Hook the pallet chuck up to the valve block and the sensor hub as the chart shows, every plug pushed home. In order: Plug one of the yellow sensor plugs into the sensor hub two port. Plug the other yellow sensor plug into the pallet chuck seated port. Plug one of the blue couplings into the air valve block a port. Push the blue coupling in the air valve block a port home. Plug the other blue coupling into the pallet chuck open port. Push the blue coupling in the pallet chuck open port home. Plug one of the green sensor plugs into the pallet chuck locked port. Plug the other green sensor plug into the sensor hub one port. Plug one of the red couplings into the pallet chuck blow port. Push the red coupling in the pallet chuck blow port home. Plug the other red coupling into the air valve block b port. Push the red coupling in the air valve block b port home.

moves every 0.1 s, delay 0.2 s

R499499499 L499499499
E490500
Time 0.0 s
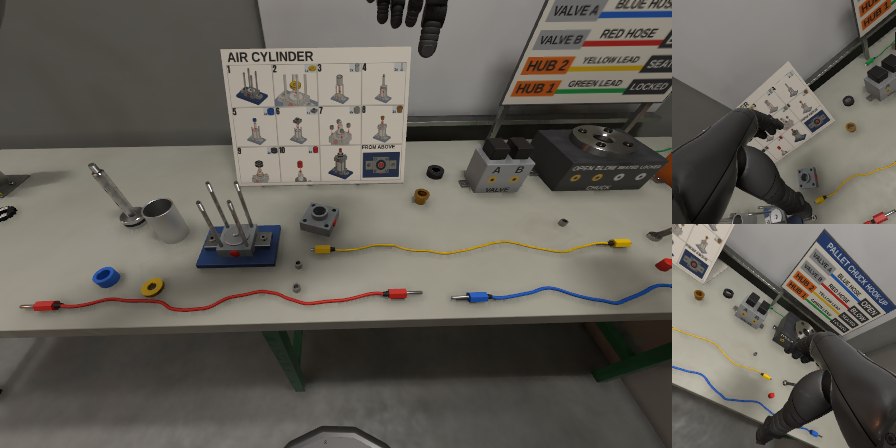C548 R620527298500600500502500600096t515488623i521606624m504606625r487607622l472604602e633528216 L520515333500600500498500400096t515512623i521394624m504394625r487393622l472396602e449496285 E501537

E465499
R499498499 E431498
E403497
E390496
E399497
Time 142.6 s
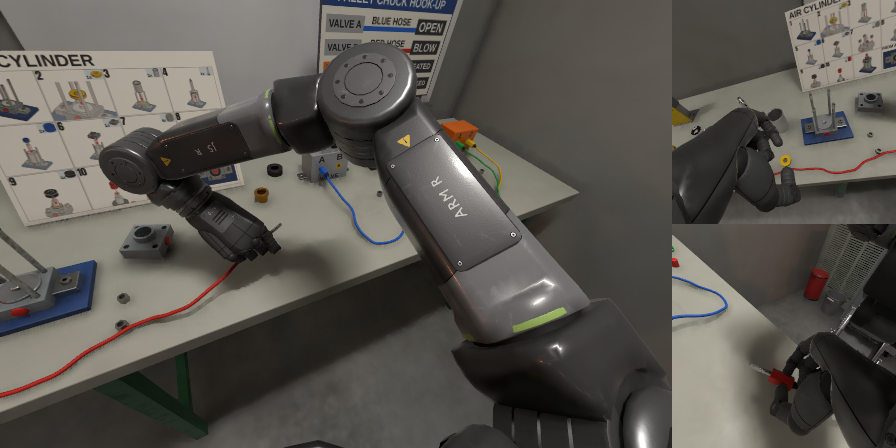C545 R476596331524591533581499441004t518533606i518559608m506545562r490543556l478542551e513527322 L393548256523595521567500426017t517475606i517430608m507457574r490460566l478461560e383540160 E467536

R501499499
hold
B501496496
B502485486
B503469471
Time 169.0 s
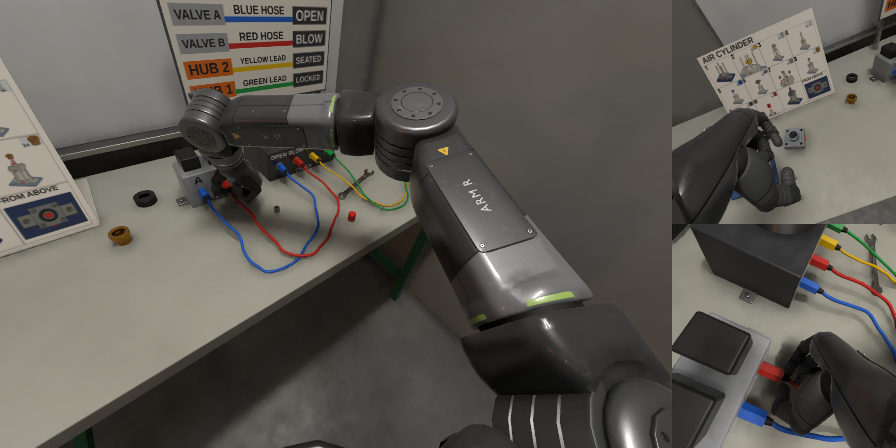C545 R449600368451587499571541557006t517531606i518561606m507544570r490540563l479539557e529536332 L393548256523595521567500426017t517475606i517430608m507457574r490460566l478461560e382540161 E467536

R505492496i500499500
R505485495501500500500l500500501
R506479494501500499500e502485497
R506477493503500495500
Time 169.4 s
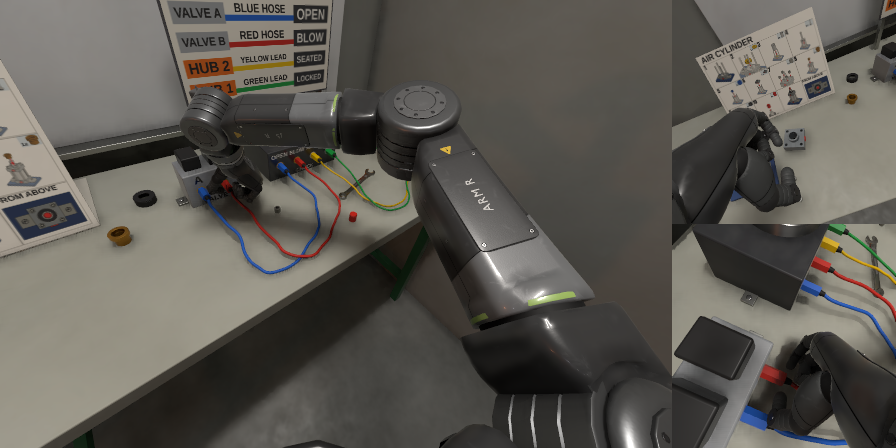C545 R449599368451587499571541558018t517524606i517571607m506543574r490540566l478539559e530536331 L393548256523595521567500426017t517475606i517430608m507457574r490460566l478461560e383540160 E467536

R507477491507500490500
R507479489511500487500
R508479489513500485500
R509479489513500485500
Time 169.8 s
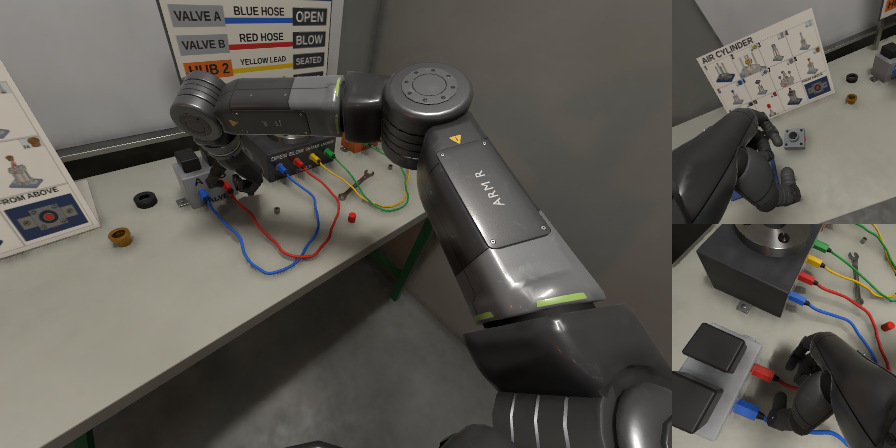C545 R451592367456590503573534559018t517524606i517570608m506543574r490540566l478539559e529530330 L393549256523595521567500426017t517475606i517430608m507457574r490460566l478461560e382541160 E467536

R509480489512500485500
R508484491510500487500
R505490494
R502497498502500497500
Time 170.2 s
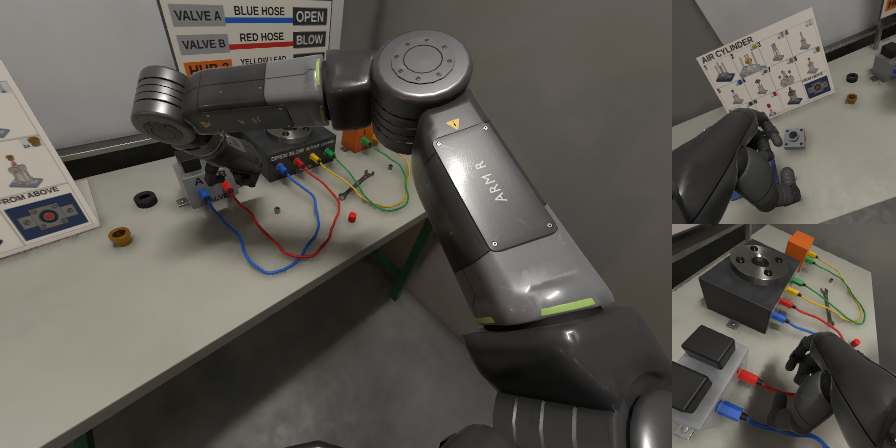C545 R455584363474595519577509563018t517524606i517570608m506543574r490540566l478539559e524523326 L393549256523595521567500426017t517475606i517430608m507457574r490460566l478461560e383541160 E467536

hold
hold
hold
hold
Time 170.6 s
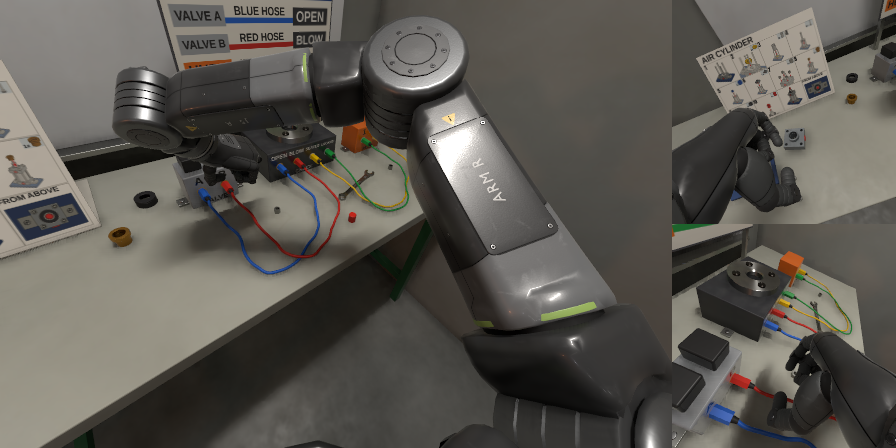C545 R456582362481595524578500563018t517524606i517570608m506543574r490540566l478539559e522521324 L393549256523595521567500426017t517475606i517430608m507457574r490460566l478461560e383540160 E467536

R501499499
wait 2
R506487486
R511474473
R515462461
R517460458e515467486
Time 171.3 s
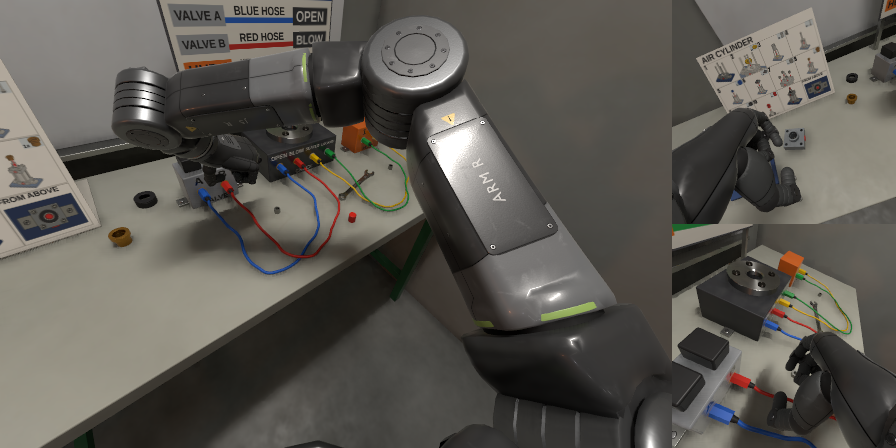C545 R457582360481595524578500563018t517524606i517570608m506543574r490540566l478539559e522520324 L393549256523595521567500426017t517475606i517430608m507457574r490460566l478461560e383540160 E467536

R516462461e512464481
R514468468e510466479
R509481480e505479486
R505491491
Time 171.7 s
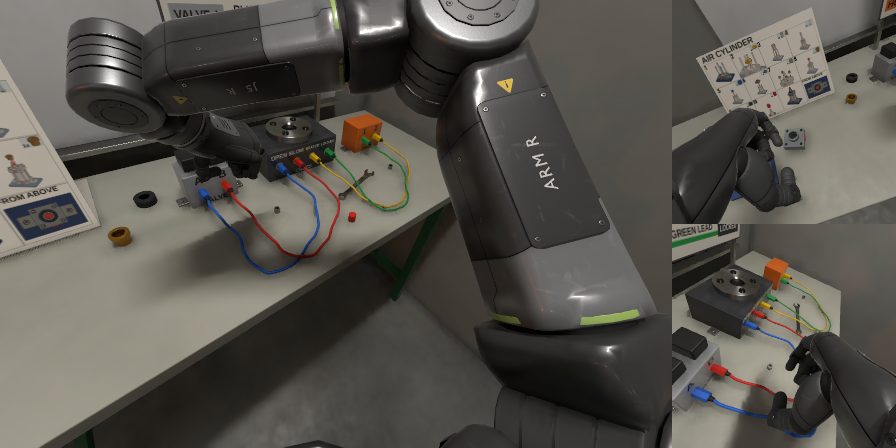C545 R462567346480595524577500563018t517524606i517570608m506543574r490540566l478539559e528508319 L393548256523595521567500426017t517475606i517430608m507457574r490460566l478461560e382540160 E467536

hold
hold
hold
R501499499
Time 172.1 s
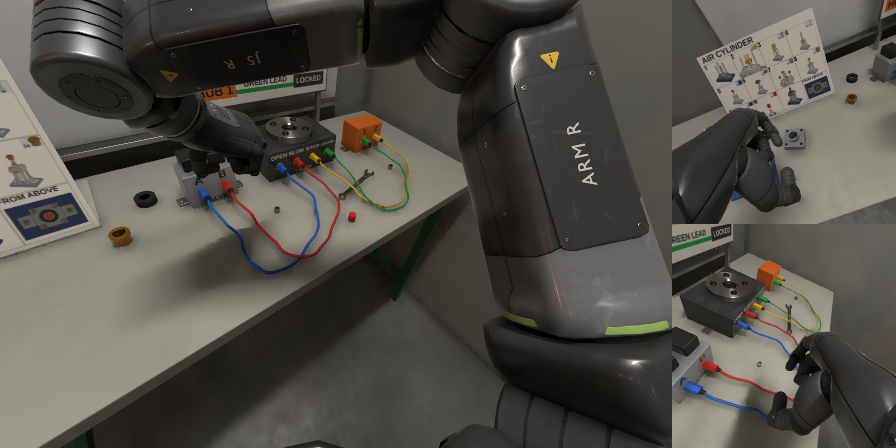C545 R464562341481595524578500563018t517524606i517570608m506543574r490540566l478539559e530503316 L393548256523595521567500426017t517475606i517430608m507457574r490460566l478461560e382540160 E467536

hold
hold
hold
hold
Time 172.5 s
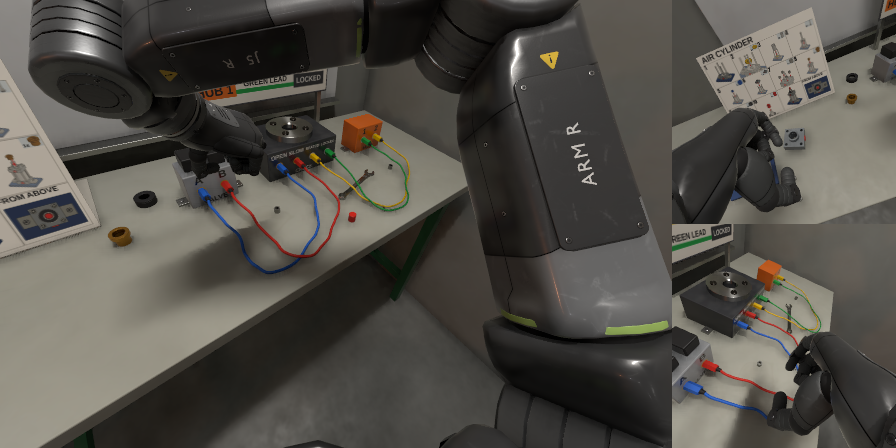C545 R464562341481595524578500563018t517524606i517570608m506543574r490540566l478539559e530503316 L393548256523595521567500426017t517475606i517430608m507457574r490460566l478461560e382540160 E467536

hold
hold
hold
hold
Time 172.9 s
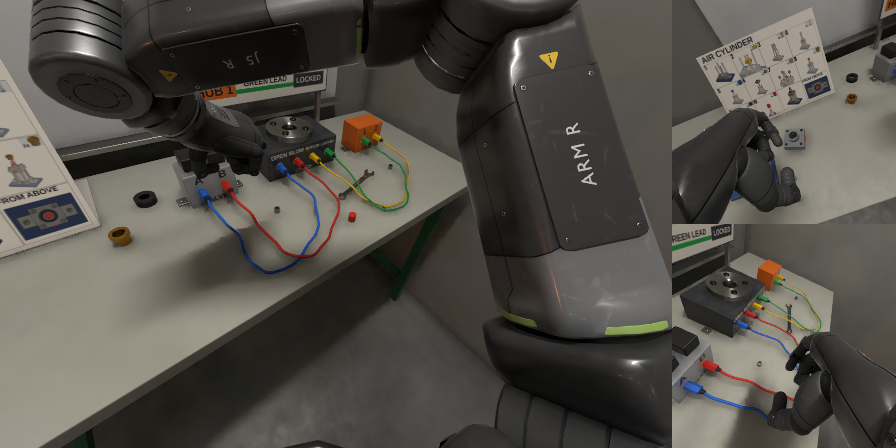C545 R464562341481595524578500563018t517524606i517570608m506543574r490540566l478539559e530503316 L393548256523595521567500426017t517475606i517430608m507457574r490460566l478461560e383540160 E467536

done
